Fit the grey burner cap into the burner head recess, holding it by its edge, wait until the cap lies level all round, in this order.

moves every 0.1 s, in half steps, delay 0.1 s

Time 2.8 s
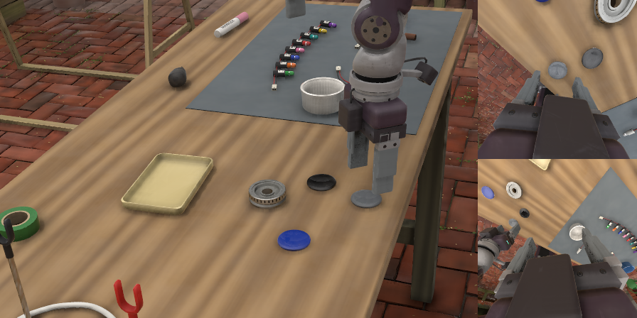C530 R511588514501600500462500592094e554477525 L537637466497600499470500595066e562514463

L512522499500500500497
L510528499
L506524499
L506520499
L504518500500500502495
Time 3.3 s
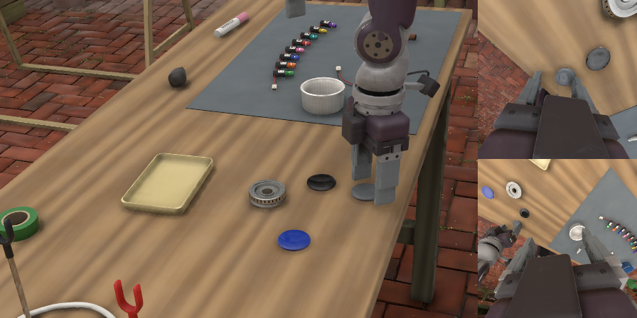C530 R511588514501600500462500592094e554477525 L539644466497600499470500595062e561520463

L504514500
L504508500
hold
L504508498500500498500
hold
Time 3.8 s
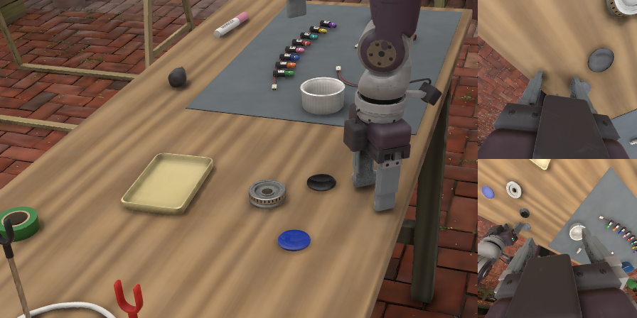C530 R511588514501600500462500592094e554477525 L539645467496600500470499595056e560521463

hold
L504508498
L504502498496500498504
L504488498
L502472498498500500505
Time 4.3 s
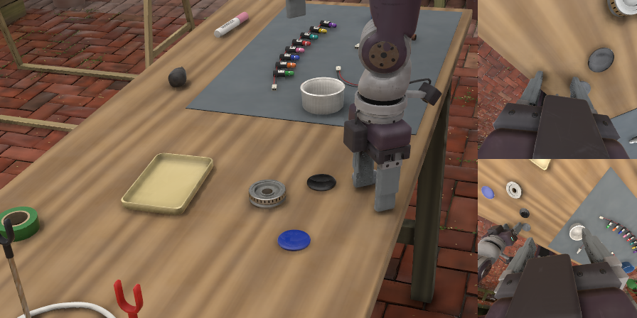C530 R511588514501600500462500592094e554477525 L539645466497600500470499595061e561521463

L500458500
L504458500500500500503
L504470500
L502482498
hold
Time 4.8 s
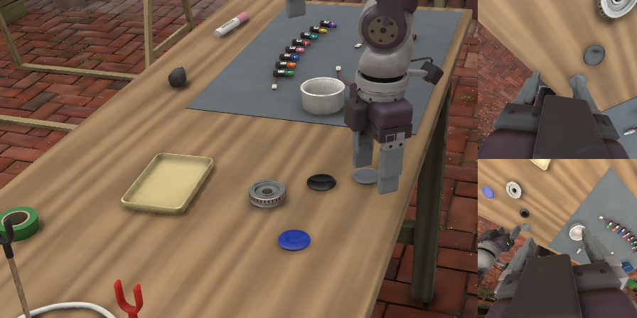C530 R511588514501600500462500592094e554477525 L539637467496600499470499595066e562513463

L502496500
hold
hold
L506496522
L510494543
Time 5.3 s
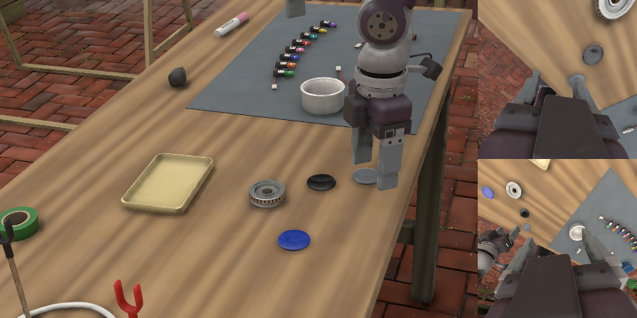C530 R511588514501600500462500592094e554477525 L539636468496600499470499595066e563512464

L511496557
L512498561
L510502547
L509506527
L505506512
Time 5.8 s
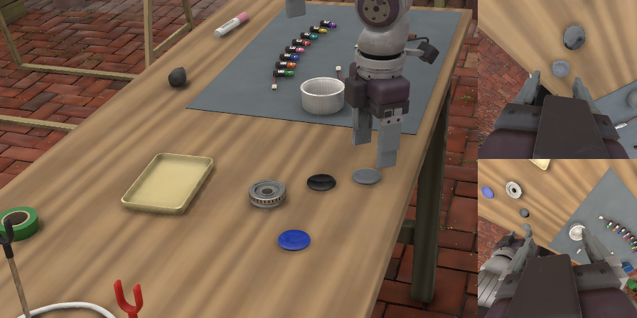C530 R511588514501600500462500592094e554477525 L541636481496600499469500595066e566513474

hold
L502498502
hold
hold
hold
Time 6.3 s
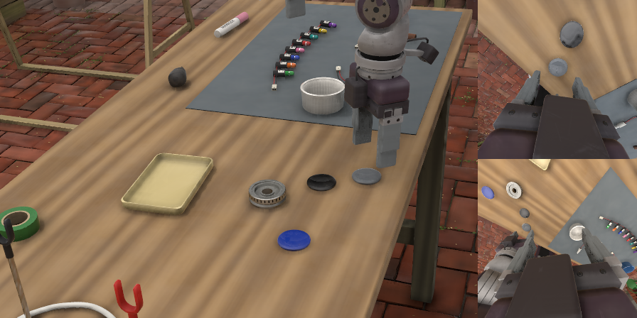C530 R511588514501600500462500592094e554477525 L542637482496600499470500595066e566514475

L502514498500500500497
L500528498500500500495
L500532500
L500530500
L502526500
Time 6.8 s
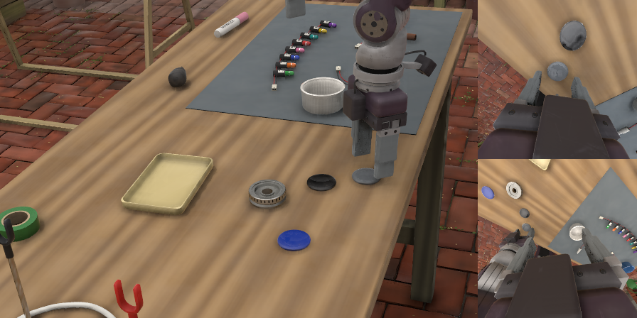C530 R511588514501600500462500592094e554477525 L541643482497600499470500595061e564520475

L502518500500500500496
L504514500
L502510500
hold
hold
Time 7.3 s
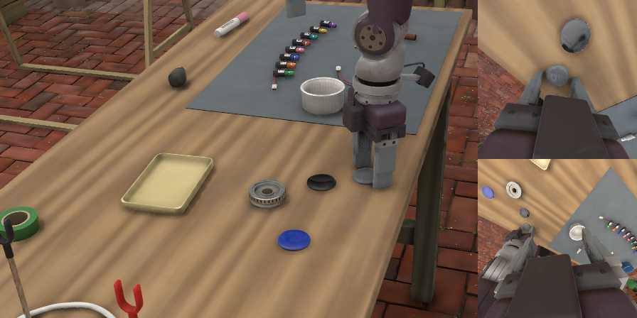C530 R511588514501600500462500592094e554477525 L541646482497600499470500595057e564523475

hold
L502500498500500502495
L502498498500500502477
hold
hold
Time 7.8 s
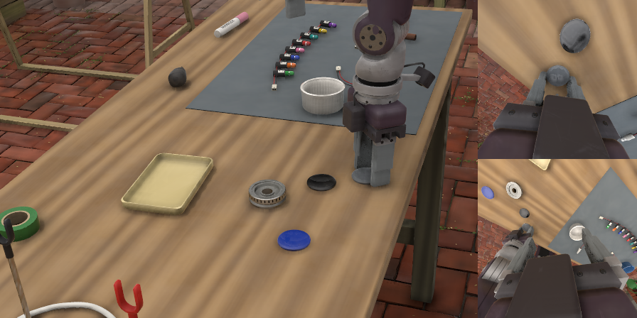C530 R511588514501600500462500592094e554477525 L541646482497600499470500595044e564523475

hold
hold
L502496500
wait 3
L498480498
L489458495
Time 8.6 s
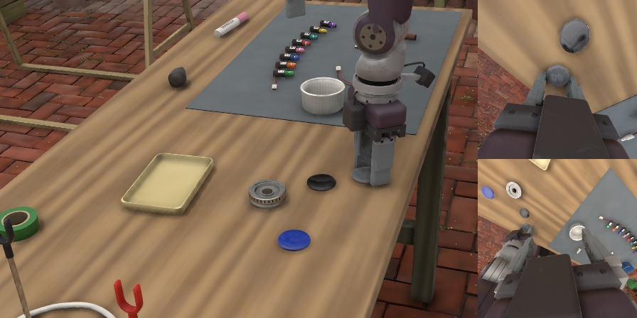C530 R511588514501600500462500592094e554477525 L541646482497600499470500595044e564521475

L469442489
L446438483
L426444479
L411454476
L405468473
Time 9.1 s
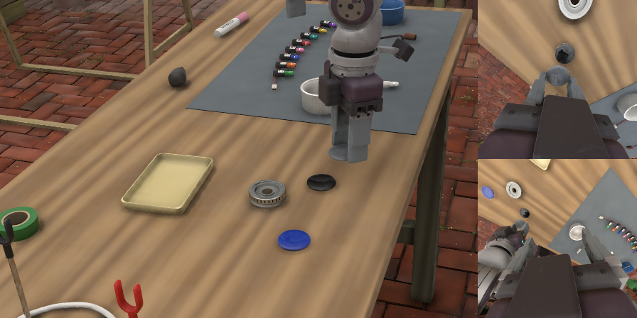C530 R511588514501600500462500592094e554477525 L527631478497600499470500595044e562514469

L407478472
L415488476
L428496479
L450506484
L469512491
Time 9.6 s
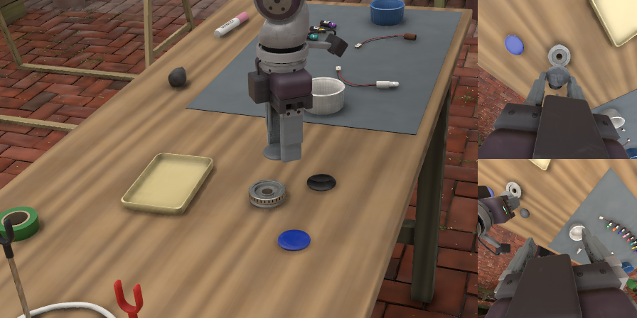C530 R511588514501600500462500592094e554477525 L504628472497600499470500595044e558526463

L488508495
L498502498
hold
hold
hold
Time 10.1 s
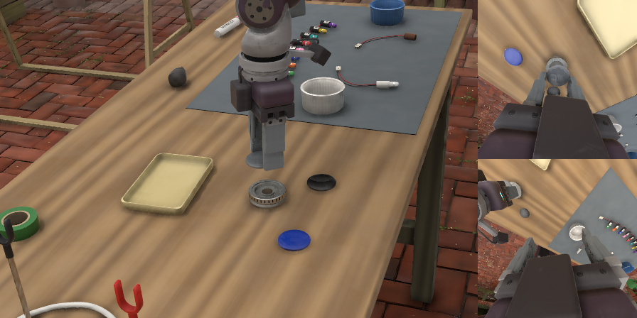C530 R511588514501600500462500592094e554477525 L501630472497600499470500595044e557530463

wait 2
L508512499
L514528499
L512536499
L508536499
L506530499
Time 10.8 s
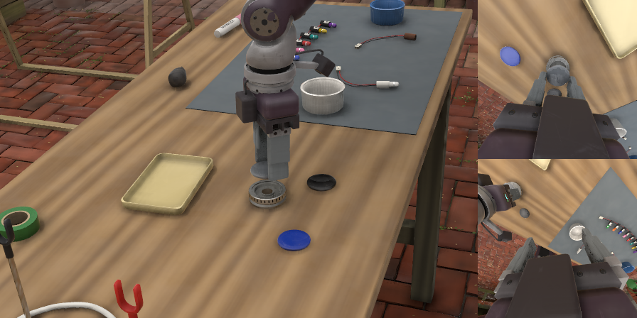C530 R511588514501600500462500592094e554477525 L503636472497600499470500595044e557535463

L504524500
L502518500
L502512500
hold
L504500500500500500510
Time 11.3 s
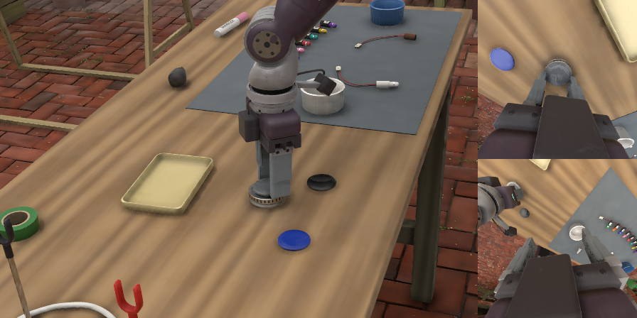C530 R511588514501600500462500592094e554477525 L503642472497600499470500595044e557540463

L504500500500500500506
hold
L502498498
hold
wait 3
L504484500
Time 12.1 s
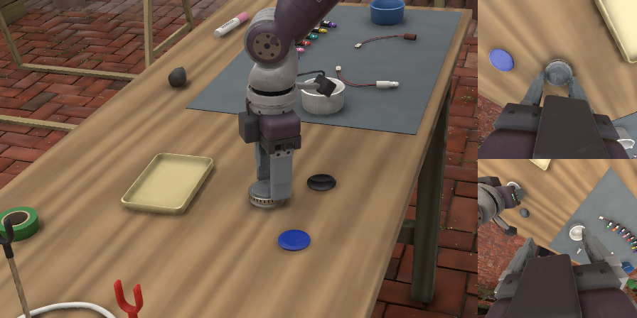C530 R511588514501600500462500592094e554477525 L503642472497600499470500595050e557540463

L506466499500500500515
L508442499
L514426497500500500515
L522418496
L528422493500500500515
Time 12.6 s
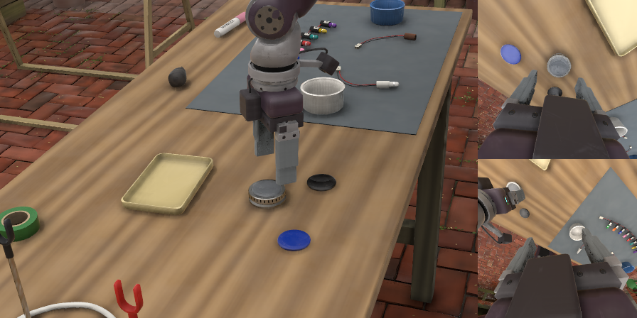C530 R511588514501600500462500592094e554477525 L505629472496600499470500595079e558522463

L528436493
L524454496
L514476497
hold
hold
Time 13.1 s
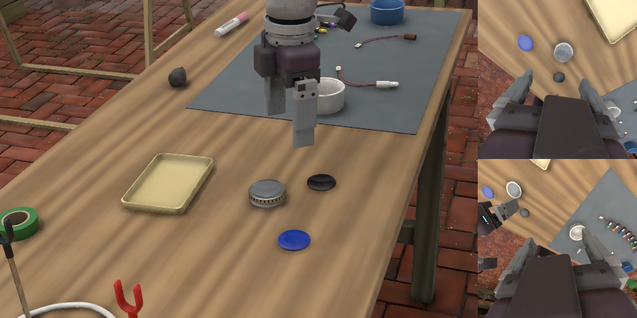C530 R511588514501600500462500592094e554477525 L510617471496600499470500595094e561511462

hold
L504498500
hold
hold
hold
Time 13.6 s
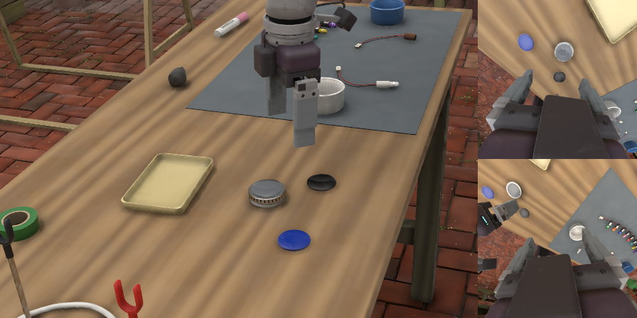C530 R511588514501600500462500592094e554477525 L510617471496600499470500595094e561511462

hold
hold
hold
hold
hold
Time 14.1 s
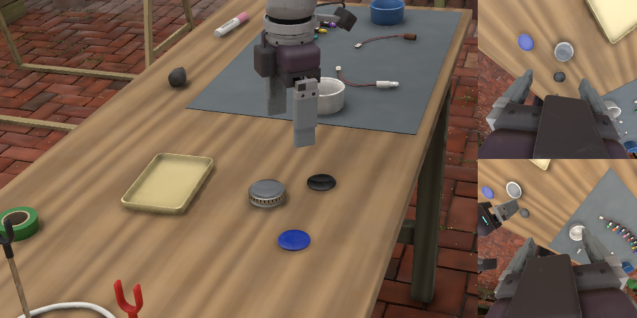C530 R511588514501600500462500592094e554477525 L510617471496600499470500595094e561511462

hold
hold
hold
hold
hold
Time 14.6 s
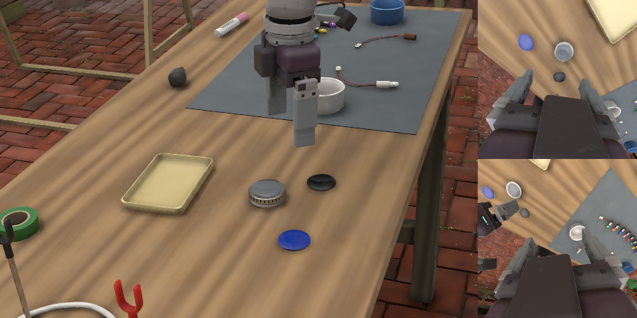C530 R511588514501600500462500592094e554477525 L510617471496600499470500595094e561511462

hold
hold
hold
hold
hold
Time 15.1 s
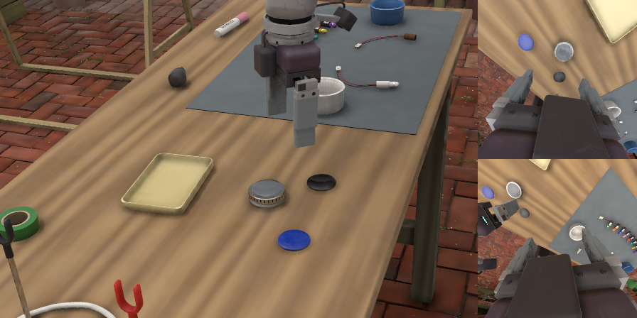C530 R511588514501600500462500592094e554477525 L510617471496600499470500595094e561511462

hold
hold
hold
hold
hold
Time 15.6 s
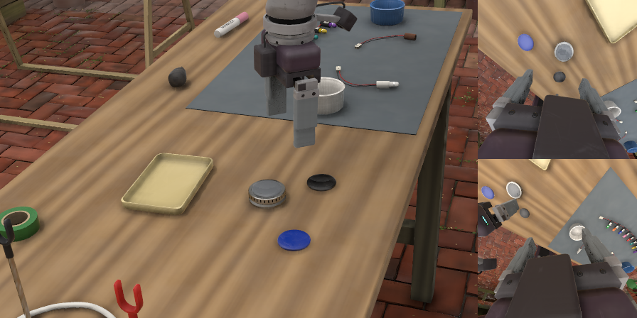C530 R511588514501600500462500592094e554477525 L510617471496600499470500595094e561511462

done
